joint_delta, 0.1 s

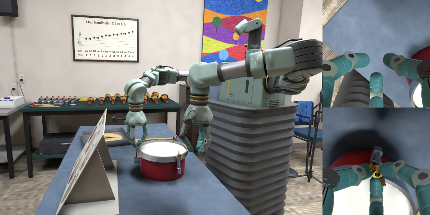R joints 92 13 -105 61 -110 94 -31, 614 -88 127, 0 0 -100, -64 -77 0, 9, tips 0 -12 145, 12 7 145, -10 6 145. L joints 107 39 -112 98 -106 92 2, 517 220 197, 0 0 -100, 90 -44 0, 21, tips 0 19 147, 16 -9 146, -17 -9 147. Torso joints 391. Base. Camera 961 793 462, -46 -87 -18, -88 47 2

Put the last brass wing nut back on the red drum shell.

R487501527493470520879491t501505497i485490491m507500497 L500500500499500500500500t500500500i500500500m500499501 B500500500
